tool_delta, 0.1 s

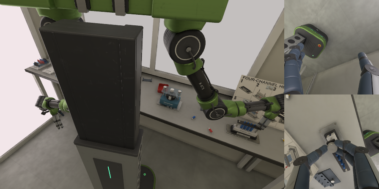R 751 693 596, -1 100 0, -73 -1 -68, 15, tips 0 -17 145, 12 15 146, -12 15 146. L -589 898 774, 23 97 -8, -30 15 94, 126, tips 0 75 145, 12 -74 147, -12 -74 147. Base. Camera 1663, 2 63 78, 100 -4 0

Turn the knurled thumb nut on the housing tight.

R500499500502500523485t500514494i500490496m500488495 L500500500500500500500 B500500500
